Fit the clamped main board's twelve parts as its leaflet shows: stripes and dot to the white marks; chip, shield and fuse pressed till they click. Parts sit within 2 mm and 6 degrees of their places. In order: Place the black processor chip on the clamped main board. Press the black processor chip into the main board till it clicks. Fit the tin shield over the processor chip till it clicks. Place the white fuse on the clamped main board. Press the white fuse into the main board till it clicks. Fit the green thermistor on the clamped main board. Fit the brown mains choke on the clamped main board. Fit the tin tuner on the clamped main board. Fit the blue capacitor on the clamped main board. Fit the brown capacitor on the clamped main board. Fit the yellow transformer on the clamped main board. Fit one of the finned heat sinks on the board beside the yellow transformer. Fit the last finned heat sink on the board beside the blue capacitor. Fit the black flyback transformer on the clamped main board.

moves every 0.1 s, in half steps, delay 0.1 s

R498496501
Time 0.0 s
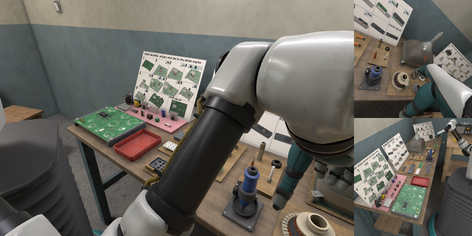C528 R550559305500600500589500546096t515488623i521606624m504606625r487607622l472604602e472561270

Rm500498500
Ri498500500m500481499r500489501l500498501
R496496501i496500500m500456485r500458494l502476507
Ri495500500m502446462r502437467l506446496
Rm502461457r503452448l507440467
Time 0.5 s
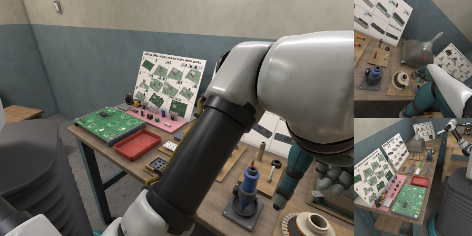C528 R550559305499600500589500546079t515488623i517606624m504559607r488559612l475574609e472561270

Ri498500500m502485471l504464455
Rl501491467
Rm500499494l500501488
Rm500500496r500501495l501501495
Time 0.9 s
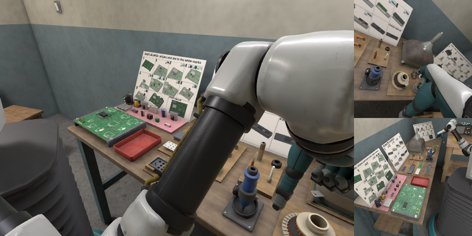C528 R550559305499600500589500546072t515488623i515605624m506544577r490540570l478538563e472561270

R496488501m500500497l501501496
R496472501r500500498e498480501
R496454501501500497500r500500499l500500499e496460506
R497440499e496448510
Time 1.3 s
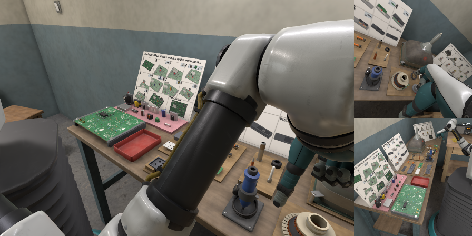C528 R550554305500600501589500546072t515488623i515606624m506544575r490540566l479539559e472557271

R496444500e499450513
R498452501e499456513
R499460503e496458512
R499466503498500501500e493460509
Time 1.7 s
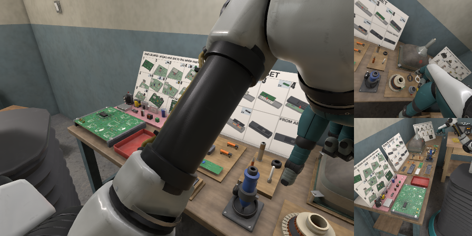C528 R550544305500600501589499546072t515488623i515606624m506544575r490540566l479539559e471548273

R498476501e490464506
hold
hold
hold
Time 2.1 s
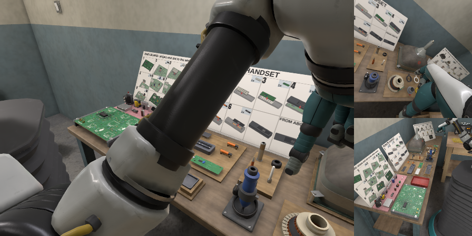C528 R550542305500600500589500546072t515488623i515606624m506544574r490540566l479539559e469543274

R499494503500500500500
hold
hold
B499501503
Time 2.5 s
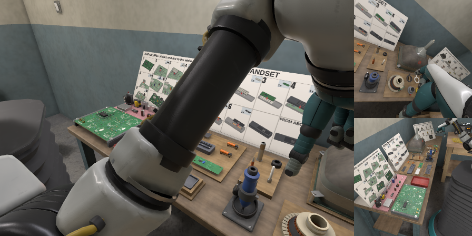C528 R550542305500600500589500546072t515488623i515606624m506544574r490540566l479539559e470543275

B498504511
B497507521
B496510530
B494513538
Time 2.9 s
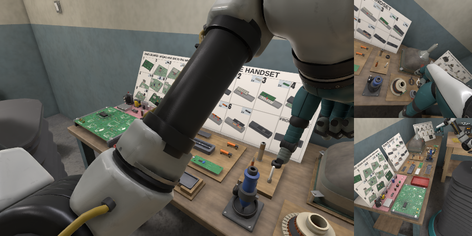C528 R549542317500600500586500551072t515488623i515606624m506544574r490540566l479539559e471543282

B492516547
B491518554
B490520562
B488522567
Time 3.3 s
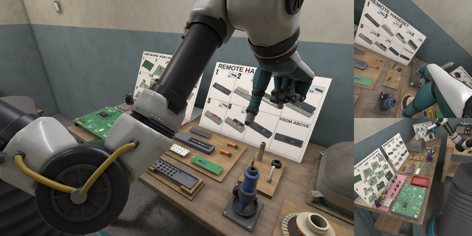C528 R543542349500600500577500564072t515488623i515606624m506544574r490540566l479539559e471543302

B487524572
B487525576
B487526579
B486527581
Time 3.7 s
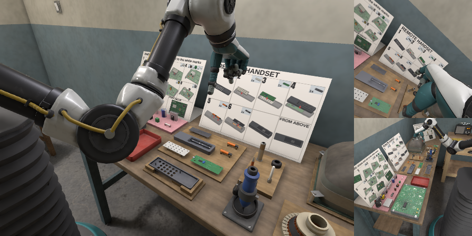C528 R525542392500600500560500580072t515488623i515606624m506544574r490540566l479539559e466543331

B485526581
B485526582
B486526581
B487526579
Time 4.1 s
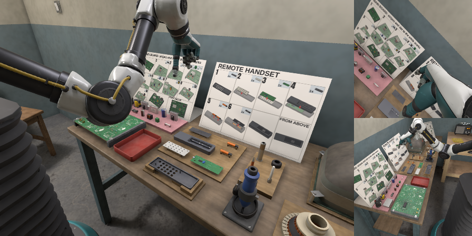C528 R496542433500600500539500592072t515488623i515606624m506544574r490540566l479539559e454543358

B487525576
B488523570
B489522565
B490520559
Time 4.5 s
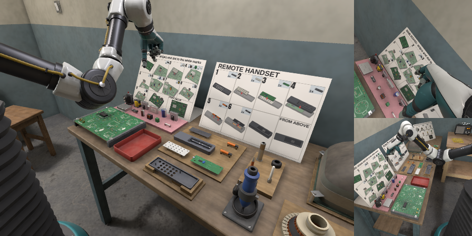C528 R463542462500600500519500598072t515488623i515606624m506544574r490540566l479539559e438543380

B491517552
B493514543
B494512536
B496509526
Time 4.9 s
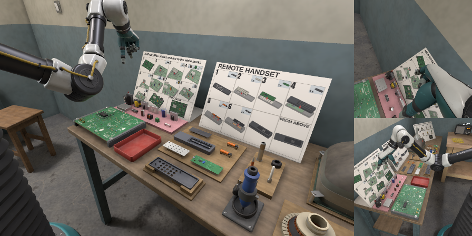C528 R439542477500600500505500600072t515488623i515606624m506544574r490540566l479539559e425543392

B497506517
B499502508
hold
hold
